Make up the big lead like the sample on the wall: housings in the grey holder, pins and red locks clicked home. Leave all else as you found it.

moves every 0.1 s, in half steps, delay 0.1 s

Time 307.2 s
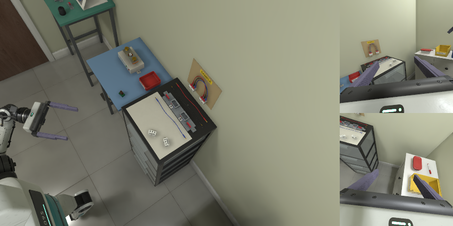C564 R501717195558573536562490422128e436706111 L411733345599507488488497401128e315778304

hold
B500500504
B500500513
B500500525
B500500538
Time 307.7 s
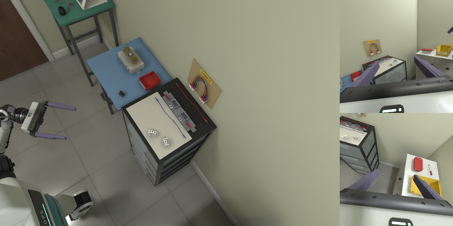C564 R502717199557573538564490424128e438706112 L408733345599507490490497401128e314778303

R501500503 L497500501 B500500549
B500500559
R499500502 B500500566
B500500571
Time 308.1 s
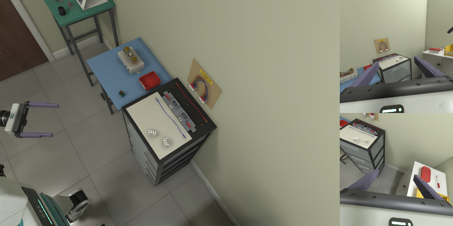C564 R506718219550573546575490435128e455706122 L389733349600507506506497400128e304778293

B500500573
B500500574
B500500573
B500500569
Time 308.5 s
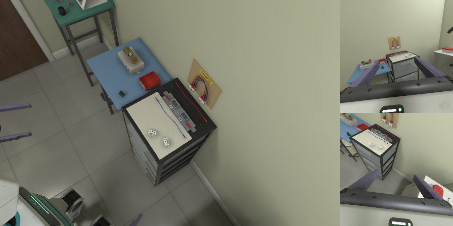C564 R505718248538573556588490453128e478706142 L363733348596507528529497404128e293778275

B500500562
B500500554
B500500544
B500500533
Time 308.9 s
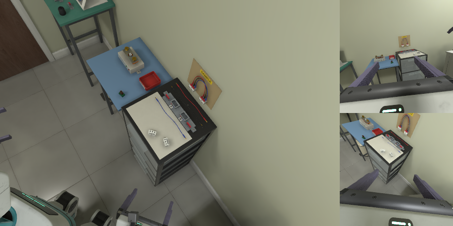C564 R501718271527573562595490470128e493706163 L342733343589507546546497411128e286778257

B500500520
R501500498 L502500501 B500500508
B507500502
R501500498 L502500501 B519500501
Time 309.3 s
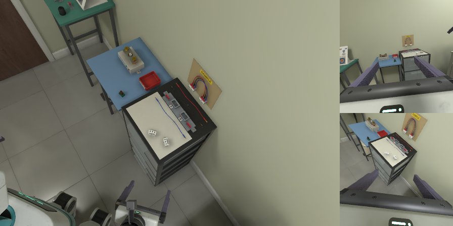C564 R498717277524573564596490475128e498706171 L336733341586507550550497414128e285778251

B533500502
B544500504
B553500505
B559501505
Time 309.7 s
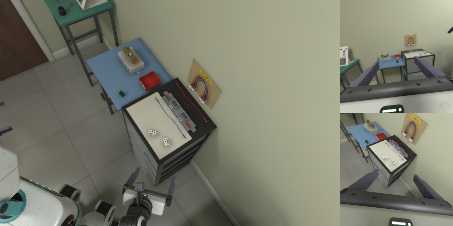C564 R504717292523573564597490476128e503706183 L341733355586507551551497414128e289778262

B561501505
B560500505
B555500505
B547500504
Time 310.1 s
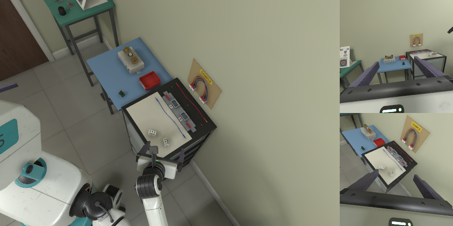C564 R513718319522573564597490477128e513706210 L349733380585507552552497415128e299778286

B537500504
B525500503
B512500501
B503500495
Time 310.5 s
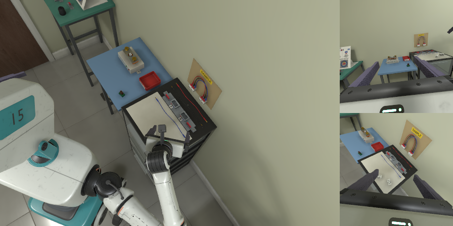C564 R518718335521573564597490479128e520706227 L354733393585507553553497415128e305778301

B501500485
B504500472
R502500501 L504500501 B508500460
B510500449
